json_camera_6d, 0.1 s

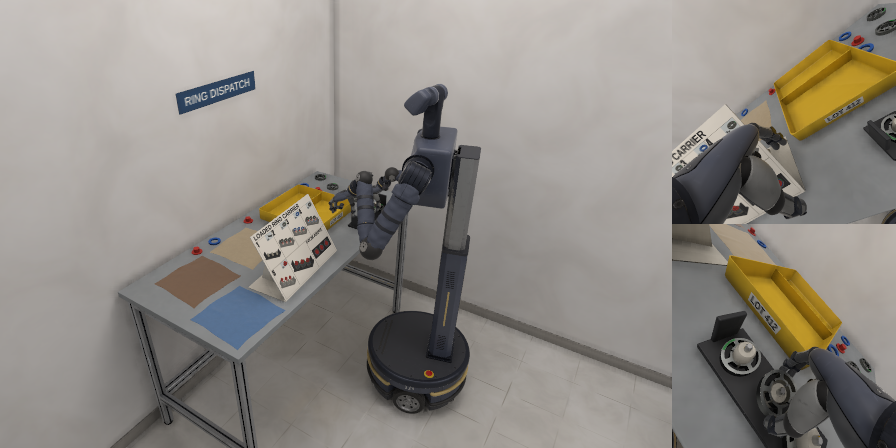R 175 -83 2462, 0 86 51, -98 -10 18, 64, tips 15 7 125, 24 86 126, 7 86 126, -10 42 56, -22 42 51. L 34 -55 2164, 0 86 51, 89 24 -40, 82, tips 15 2 125, 23 -95 126, 6 -96 126, -10 -41 66, -22 -40 59. Base. Camera 1246, 0 -86 -51
{"right": {"position": [0.175, -0.083, 2.462], "rotation": [-0.212, 0.499, -0.840, -0.977, -0.104, 0.185], "gripper": 0.064, "thumb": [0.015, 0.007, 0.125], "index": [0.024, 0.086, 0.126], "middle": [0.007, 0.086, 0.126], "ring": [-0.010, 0.042, 0.056], "little": [-0.022, 0.042, 0.051]}, "left": {"position": [0.034, -0.055, 2.164], "rotation": [0.464, -0.455, 0.760, 0.886, 0.237, -0.399], "gripper": 0.082, "thumb": [0.015, 0.002, 0.125], "index": [0.023, -0.095, 0.126], "middle": [0.006, -0.096, 0.126], "ring": [-0.010, -0.041, 0.066], "little": [-0.022, -0.040, 0.059]}, "base": [0.000, 0.000, 0.000]}

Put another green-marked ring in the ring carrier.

{"right": {"position": [0.175, -0.078, 2.464], "rotation": [-0.212, 0.499, -0.840, -0.977, -0.105, 0.184], "gripper": 0.049, "thumb": [0.016, 0.024, 0.124], "index": [0.023, 0.079, 0.126], "middle": [0.007, 0.076, 0.124], "ring": [-0.011, 0.042, 0.057], "little": [-0.022, 0.042, 0.051]}, "left": {"position": [0.034, -0.055, 2.163], "rotation": [0.464, -0.455, 0.760, 0.886, 0.237, -0.399], "gripper": 0.082, "thumb": [0.015, 0.002, 0.125], "index": [0.023, -0.095, 0.126], "middle": [0.006, -0.096, 0.125], "ring": [-0.010, -0.041, 0.066], "little": [-0.021, -0.040, 0.060]}, "base": [0.000, 0.000, 0.000]}
